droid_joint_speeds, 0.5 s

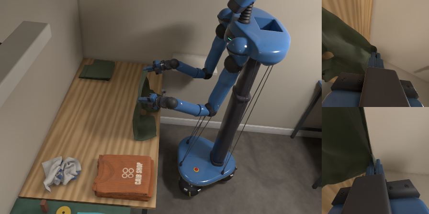R joints -21 3 117 -24 -54 -67, 614 -92 324, 94 0 -35, 35 0 94, 7. L joints 21 5 112 49 -65 53, 615 256 322, 85 -41 -33, 36 0 93, 3. Torso joints 776. Base. Camera 553 1621 1479, -4 -75 -66, -99 -3 10

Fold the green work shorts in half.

[0.11, 0.30, -0.46, 0.19, -0.08, -0.11, 0.95, -0.14, 0.26, -0.44, -0.27, 0.03, 0.17, 0.95, 0.000, 0.000, 0.000, 0.000]
